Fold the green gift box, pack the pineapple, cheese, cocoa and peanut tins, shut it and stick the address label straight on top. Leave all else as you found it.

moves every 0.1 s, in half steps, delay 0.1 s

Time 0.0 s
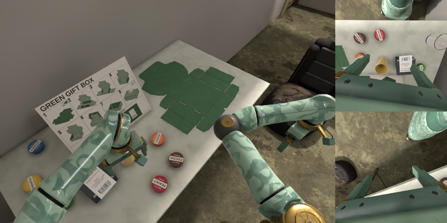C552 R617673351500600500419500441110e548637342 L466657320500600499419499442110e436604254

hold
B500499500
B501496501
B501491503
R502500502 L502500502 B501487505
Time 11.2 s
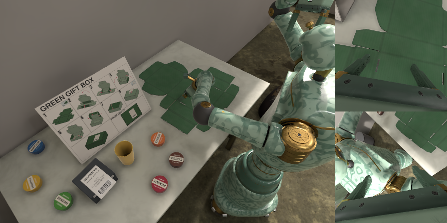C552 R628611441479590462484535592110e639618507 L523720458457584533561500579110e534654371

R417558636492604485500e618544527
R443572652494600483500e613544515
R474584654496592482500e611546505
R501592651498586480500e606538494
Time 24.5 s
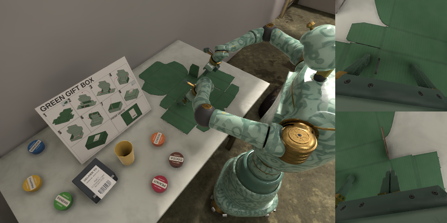C552 R555716497471593522561500579001e637652511 L522729457455583534561500579110e535658372

R516534486
R509538493
R502540498
R498542500
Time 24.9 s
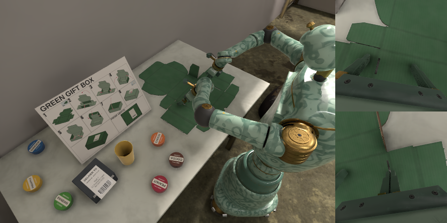C552 R559723494471593522561500579001e639655511 L522729457455583534561500579110e535658372

R498540502
R498526502
hold
hold
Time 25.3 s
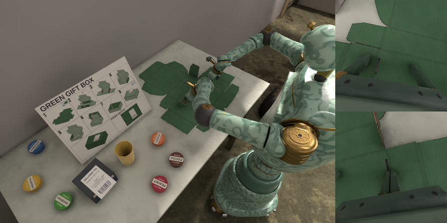C552 R560728494471593522561500579001e639658511 L522729457455583534561500579110e535658372

R491492509500500498529
R484466514498500498500
R469452526493500493500
R464458532488500485500
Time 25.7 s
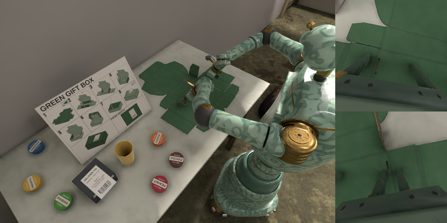C552 R558725495471593522561500579030e638656511 L522729457455583534561500579110e535658372

R454466538486498484500
R452474538488498481500
R450482540488500481500
R448490540486500484500
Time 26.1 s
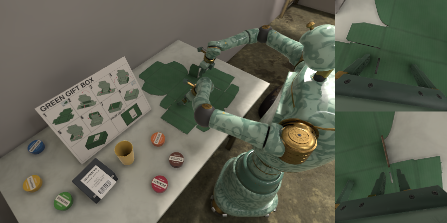C552 R550717502483598513561500580030e629651508 L522729457455583534561500579110e535658372

R447494542486500484500
R448494540488500485493
R466498522493500491500
R487502508
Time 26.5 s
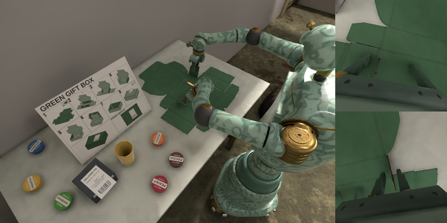C552 R540714509494600504561500580030e612650497 L522729457455583534561500579110e535658372

R496504504502502500493
hold
R498504502500500500494
hold
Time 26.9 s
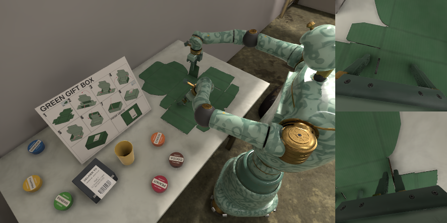C552 R537714511497600502561500579016e609650495 L522729457455583534561500579110e535658372

R498502502500500500497
hold
R496502504500500500497
hold
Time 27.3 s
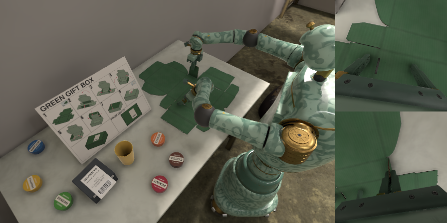C552 R537714511497600502561500579004e609650495 L522729457455583534561500579110e535658372

hold
R506496499502500500504
R515492492
R523490487502500502500
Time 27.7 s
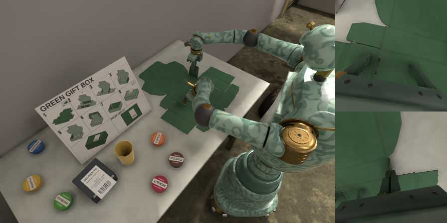C552 R538714510496600503561501579003e610650496 L522729457456583534561500579110e535658372

R522490485504500504500
R515494490 L500530498
hold
hold
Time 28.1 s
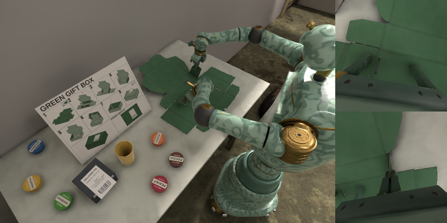C552 R541712508492599506561501579003e617649502 L522729457456583535562500579110e535658371

hold
R515498492504500504490
R528498483509502509500
R538500477509502511500
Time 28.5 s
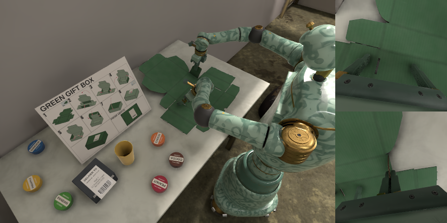C552 R542712507490599508561500579003e620648503 L523729457456583535562500579110e535658371

R537504474509500509500
R537510472509498509500
R535516472511498509500
R535522474509498509500
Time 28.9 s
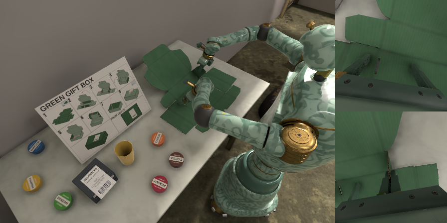C552 R549711502478596517563501578003e631649509 L523729457457583535563500578110e535658371

R533528476507496505500
R531534476502496500500
R530540478499498494500
R526544481
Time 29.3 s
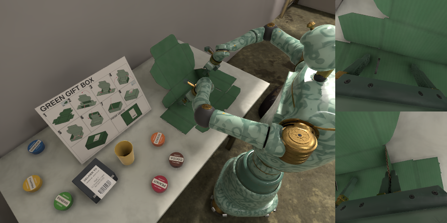C552 R555714497469592523562501578003e638651511 L523729457456583535563500578110e535658371

R522548485
R515554490
R508558497
R500560504
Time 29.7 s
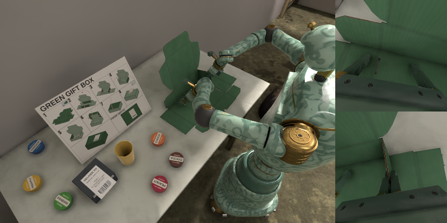C552 R560720493469592524562501578003e640654512 L523729457456583536563500578110e535658371

R495558509
R493544509
hold
hold
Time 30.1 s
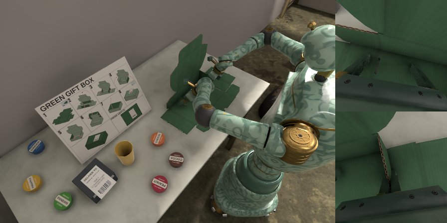C552 R561727493470592523561500579003e639657511 L523729458455582535561500579109e536658372

hold
L516500484488522501461
L537470472479544507500
L552456462477554511500
